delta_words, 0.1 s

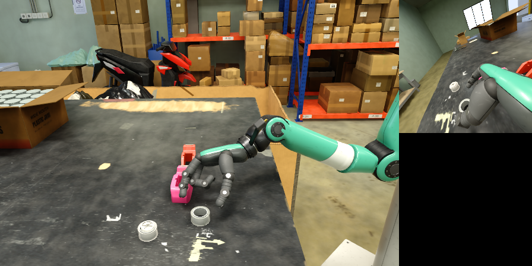R -11 446 596, -34 59 -73, -91 0 42, 54, tips 22 7 153, 22 109 154, 8 54 93. Camera 508, -2 42 91, 100 4 0

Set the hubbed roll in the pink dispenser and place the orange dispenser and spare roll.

R left 2 down 6 near 3 tipaway 0 close 4t500504500i500496500m500500499
